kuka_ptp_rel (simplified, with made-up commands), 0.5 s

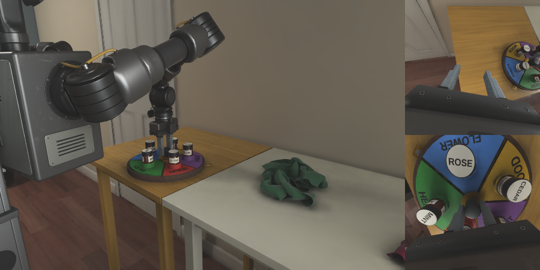R joints 112 10 -122 111 -57 10 -80, 467 -99 881, 0 0 -100, 100 -4 0, 34. L joints 117 58 -107 129 -54 -9 -54, 529 253 1026, 53 -37 -77, -57 -82 0, 55. Torso joints 675. Camera -319 -765 1237, 81 51 -28, 53 -85 -2

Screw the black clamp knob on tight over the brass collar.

R: PTP_REL {A1 -1.04, A2 0.25, A3 0.94, A4 -0.29, A5 -1.28, A6 -0.63, A7 10.12}
R: GRIP(27.6)
